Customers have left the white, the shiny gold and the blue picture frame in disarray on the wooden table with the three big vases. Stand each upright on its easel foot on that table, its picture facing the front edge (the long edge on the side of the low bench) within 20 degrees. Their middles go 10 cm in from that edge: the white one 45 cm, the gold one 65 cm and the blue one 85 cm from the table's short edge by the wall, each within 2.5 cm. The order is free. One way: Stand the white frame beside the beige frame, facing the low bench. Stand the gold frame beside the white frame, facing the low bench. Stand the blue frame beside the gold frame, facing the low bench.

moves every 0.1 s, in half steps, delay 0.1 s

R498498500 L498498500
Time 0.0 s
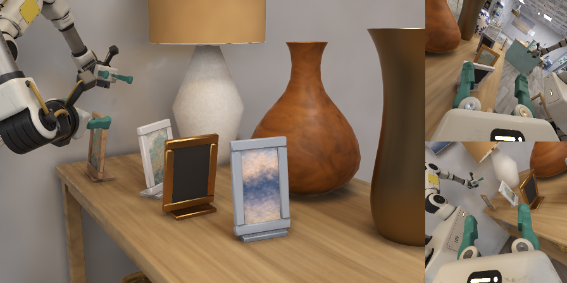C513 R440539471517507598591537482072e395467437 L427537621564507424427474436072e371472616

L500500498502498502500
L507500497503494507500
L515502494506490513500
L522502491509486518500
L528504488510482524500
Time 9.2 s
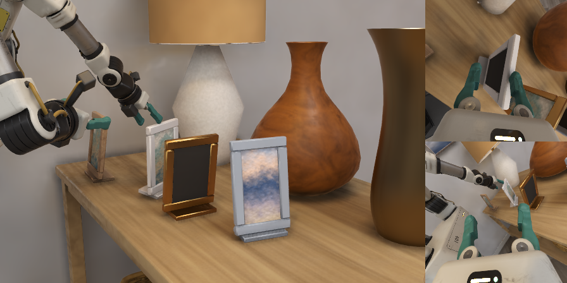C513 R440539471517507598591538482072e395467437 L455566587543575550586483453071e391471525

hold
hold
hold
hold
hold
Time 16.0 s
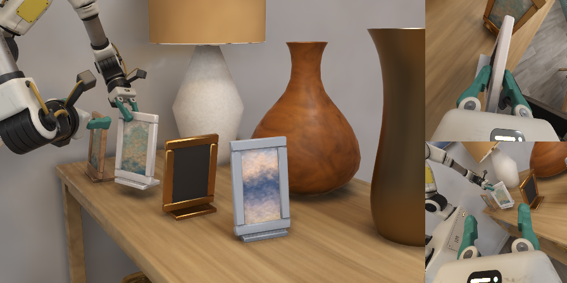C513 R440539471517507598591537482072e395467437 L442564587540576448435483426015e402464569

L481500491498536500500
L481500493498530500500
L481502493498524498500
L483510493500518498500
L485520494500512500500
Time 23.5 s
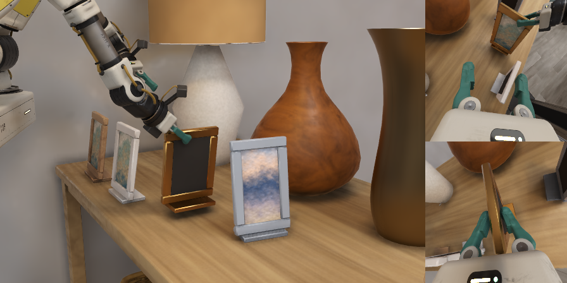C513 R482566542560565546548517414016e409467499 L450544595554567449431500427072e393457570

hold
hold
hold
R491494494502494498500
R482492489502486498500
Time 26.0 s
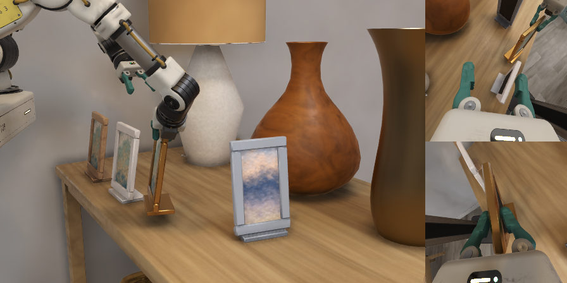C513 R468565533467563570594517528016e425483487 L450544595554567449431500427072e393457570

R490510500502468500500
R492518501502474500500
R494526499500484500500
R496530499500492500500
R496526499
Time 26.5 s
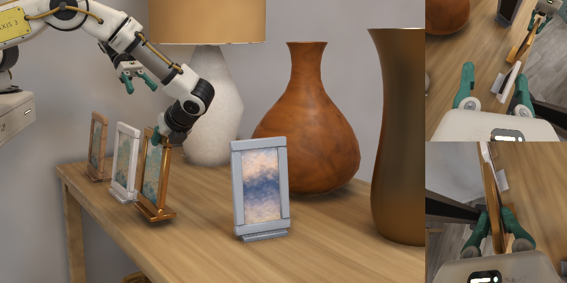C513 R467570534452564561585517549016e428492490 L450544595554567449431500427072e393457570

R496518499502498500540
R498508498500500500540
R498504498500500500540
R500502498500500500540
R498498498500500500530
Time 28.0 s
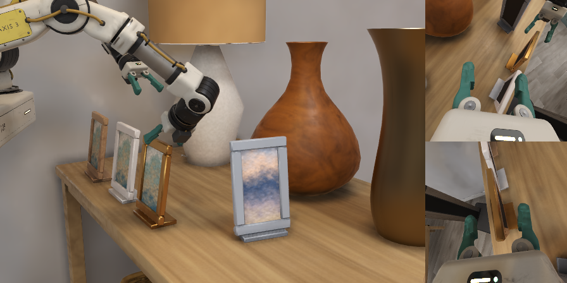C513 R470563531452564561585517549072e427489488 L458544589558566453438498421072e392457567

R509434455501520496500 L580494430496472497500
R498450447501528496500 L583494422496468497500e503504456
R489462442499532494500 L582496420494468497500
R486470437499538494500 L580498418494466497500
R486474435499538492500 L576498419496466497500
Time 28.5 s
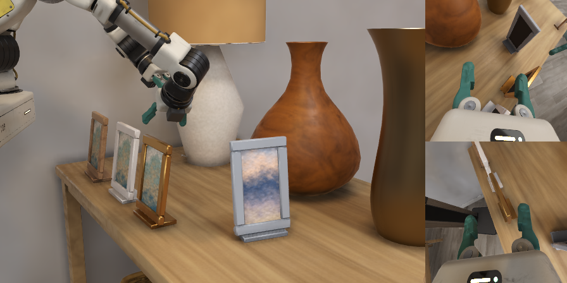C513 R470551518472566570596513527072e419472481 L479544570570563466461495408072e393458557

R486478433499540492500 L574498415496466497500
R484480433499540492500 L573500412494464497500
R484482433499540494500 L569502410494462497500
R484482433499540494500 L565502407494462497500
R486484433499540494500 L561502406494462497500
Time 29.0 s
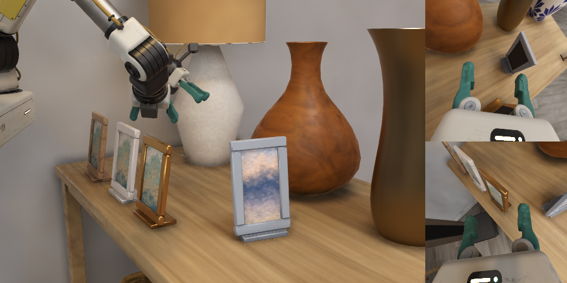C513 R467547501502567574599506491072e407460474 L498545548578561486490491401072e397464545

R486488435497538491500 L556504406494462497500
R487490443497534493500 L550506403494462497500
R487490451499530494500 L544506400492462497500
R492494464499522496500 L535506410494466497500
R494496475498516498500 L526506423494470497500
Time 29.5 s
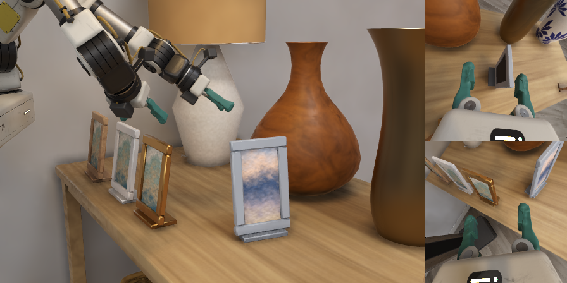C513 R464545486527567570593500464072e398454471 L510547524579560508521485403072e400478528

R496496489 L517506442496478497500
L510502461498484498500
R497498504500500500500 L503500480
L499498494498498500500
hold
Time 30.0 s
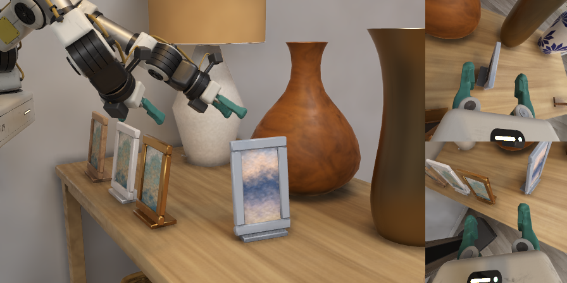C513 R464544485530567568592500460072e397454471 L513548515578560517533483407072e402486524

hold
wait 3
R497498504 L497498506
hold
hold
hold
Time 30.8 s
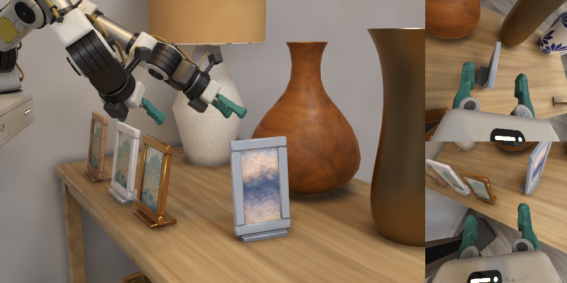C513 R464544485530567568592500460072e397454471 L513548516578560516533483407072e402486524

L504512501
L512532502
R497498504 L522554501
L528564502500500498500
L526564500
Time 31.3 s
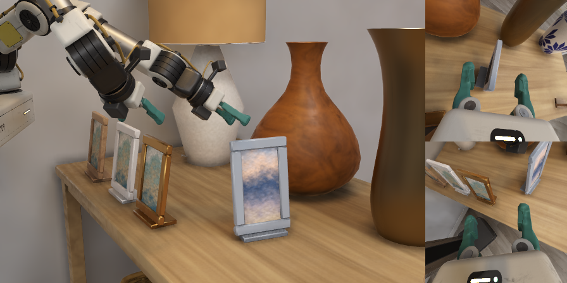C513 R464544485530567568592500460072e397454471 L517556515578560517533483407072e407495525

L522554501
L514538500
L508524501
L504512503
hold
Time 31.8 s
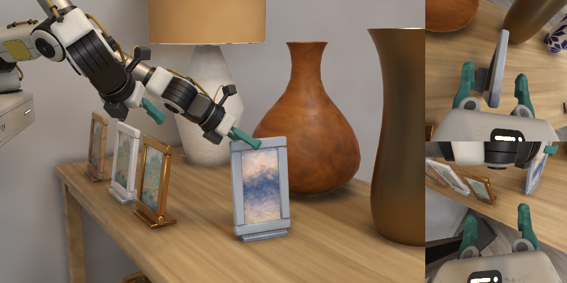C513 R464544485530567568592500460072e397454471 L522567515578560517533483407072e411506527

hold
L496498501500500500460
L496498501500500500460
L498498502500500500460
L498496502
L498496502500500500460
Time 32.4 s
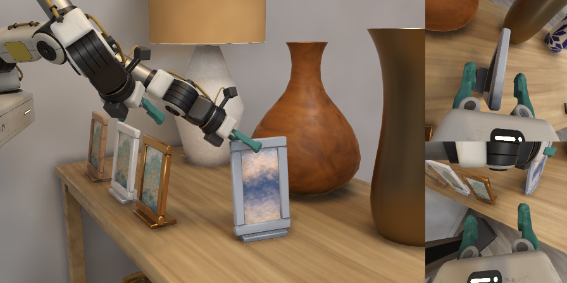C513 R464544485530567568592500460072e397454471 L522567515578560517533483407045e411506527

L498496502500500500466
hold
hold
L495496503
L497482504
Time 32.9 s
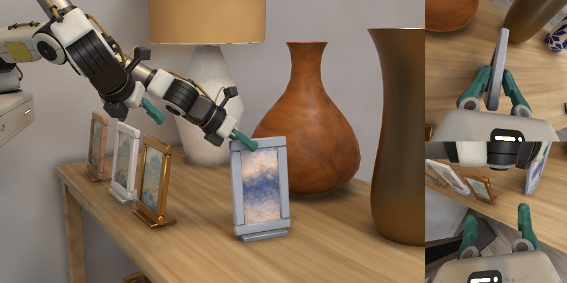C513 R464544485530567568592500460072e397454471 L522567515578560517533483407015e411506527

L498468502
L498456502
L496458501
L496472501
hold
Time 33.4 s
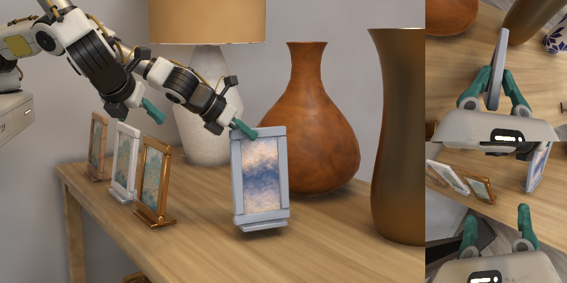C513 R464544485530567568592500460072e397454471 L522560515578560517533484407015e411500528

hold
hold
hold
L490494500500508498500
L484492497500514498500
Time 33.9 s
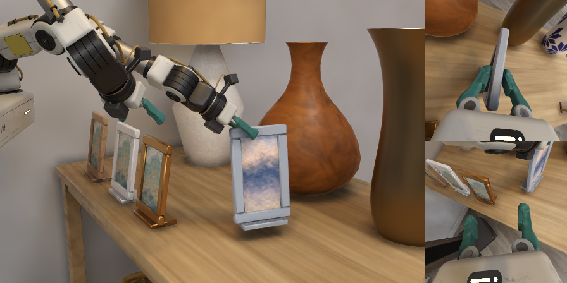C513 R464544485530567568592500460072e397454471 L522560515578560516531484406015e410500527

L477492494500522498500
L471492491500526500500
L465492490500534500500
L461492488500538500500
L461494488500540500500
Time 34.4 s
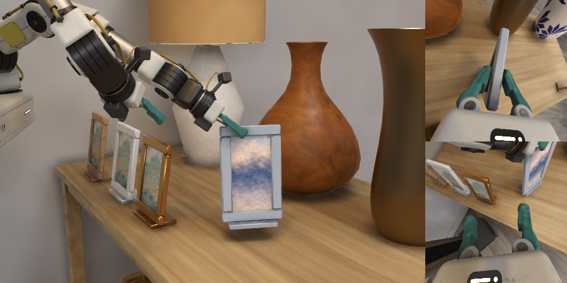C513 R464544485530567568592500460072e397454471 L515559512580560495506483402015e406488527

L461494488500540500500
L463494488500542498500
L464494486500542498500
L464494486498542500500
L464494484498540500500
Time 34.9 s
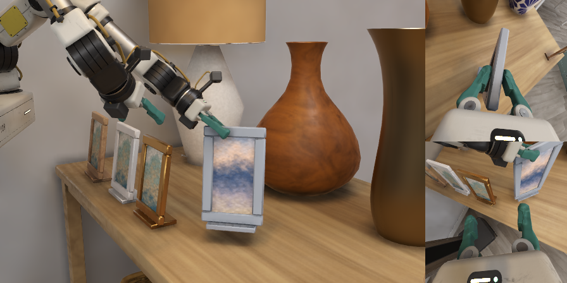C513 R464544485530567568592500460072e397454471 L506558508573560467472483406015e406479536

L464496484498542498500
L464498484500542498500
L466498484500540500500
L466498482500540500500
L467498481498542498500
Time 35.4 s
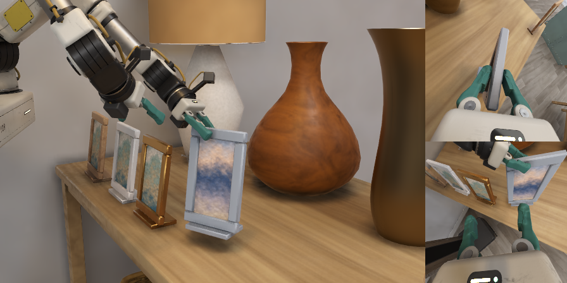C513 R464544485530567568592500460072e397454471 L497558504556560444440483422015e408477543

L466498482498540498500
L468500485498538498500
L470504485498536500500
L476512488500528498500
L482520489500522498500
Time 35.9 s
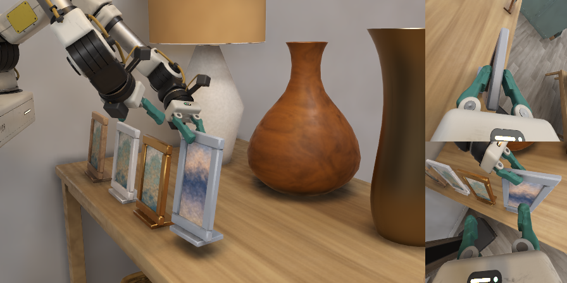C513 R464544485530567568592500460072e397454471 L490560499536560429419483445015e410479544

L489526494498514498500
L492530499
L496526501
L498518502500500502540
L497508504500500502540
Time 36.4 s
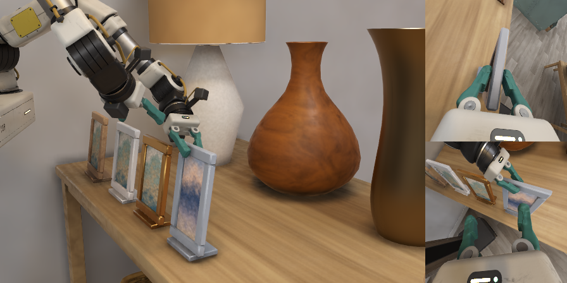C513 R464544485530567568592500460072e397454471 L489567498532559426415483450015e413484544

L495502503500500500540
L495502503500500500540
R500498502 L497502504500500502540
L499500504500500502540
hold
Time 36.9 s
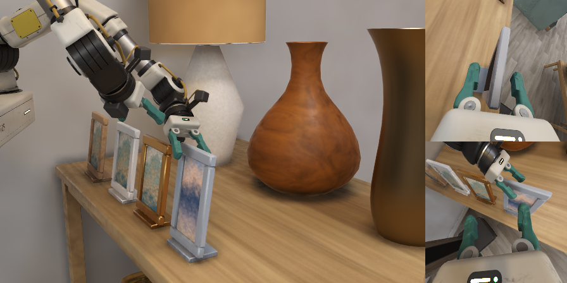C513 R464544485530567568592500460072e397454471 L489568498531560426415483450056e413485544

hold
hold
hold
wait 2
L497484508
L496466515
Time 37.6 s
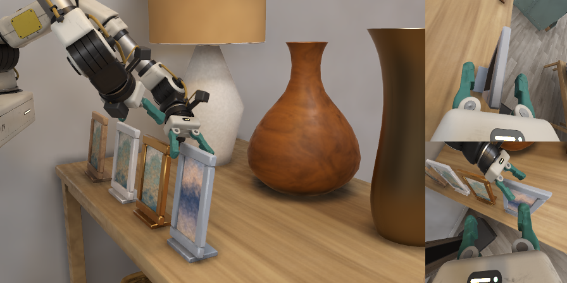C513 R464544485530567568592500460072e397454471 L489567498531560426415483450072e413484544

L492446525
L491434533
L483424542500494500500
L474426549500490500500
L461438555500484500500
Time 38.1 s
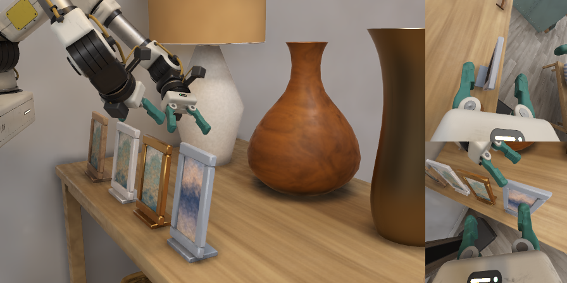C513 R464544485529567568592500460072e397454471 L486551507534560427417483447072e406471548

L450452559500478500500
L446468558500474500500
L449478553500476500500
L459488542500482502500
L469492529500488502500
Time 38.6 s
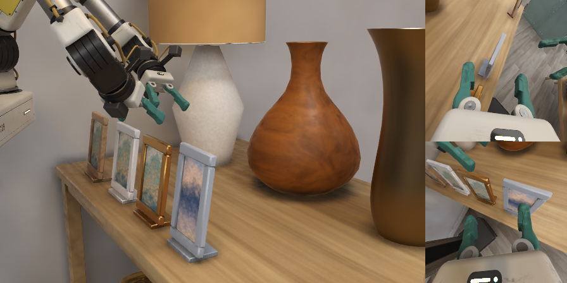C513 R464544485530567568592500460072e397454471 L474543520548559435429483432072e393458553

L483496518500492500500
hold
hold
hold
hold
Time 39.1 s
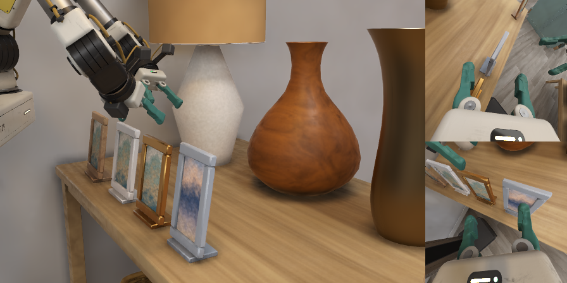C513 R464544485530567568592500460072e397454471 L472543522550559437431483430072e391457554

hold
L496498499
hold
hold
hold
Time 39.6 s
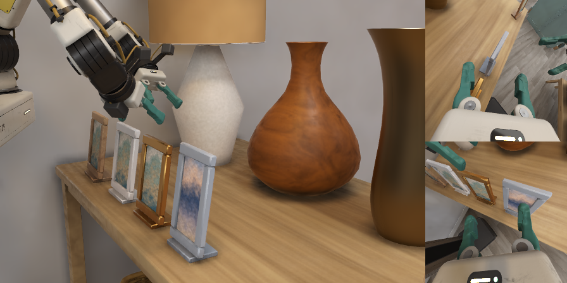C513 R464544485530567568592500460072e397454471 L472543522550559437431483430072e391457554

done
